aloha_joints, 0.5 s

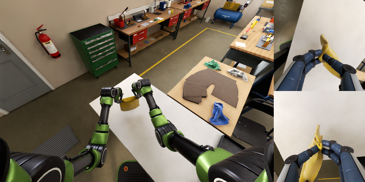R joints -19 26 77 17 -64 155, 653 7 282, 2 3 -100, -75 -66 -4, 3, tips 0 -8 140, 12 14 145, -12 11 145. L joints -5 10 101 16 -69 159, 594 147 291, 7 -3 -100, 89 -44 8, 0, tips 0 16 143, 12 -1 145, -12 1 145. Torso joints 843. Base. Head 0 52. Camera 111 1 1042, 62 0 -79, 0 -100 0
[-0.086, 0.169, 1.770, 0.271, -1.208, 2.767, 0.00, 0.000, 0.016, 0.143, 0.012, -0.001, 0.145, -0.012, 0.001, 0.145, -0.327, 0.451, 1.346, 0.300, -1.117, 2.708, 0.03, 0.000, -0.008, 0.140, 0.012, 0.014, 0.145, -0.012, 0.011, 0.145, 0.843, 0.000, 0.000, 0.000, 0.001, 0.902]

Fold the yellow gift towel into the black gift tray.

[-0.220, 0.231, 1.849, 0.263, -1.353, 2.803, 0.00, 0.000, -0.011, 0.129, 0.012, 0.020, 0.132, -0.012, 0.021, 0.132, -0.212, 0.336, 1.673, 0.287, -1.326, 2.765, 0.00, 0.000, 0.011, 0.130, 0.012, -0.007, 0.136, -0.012, -0.007, 0.136, 0.843, 0.000, 0.000, 0.000, 0.000, 0.903]
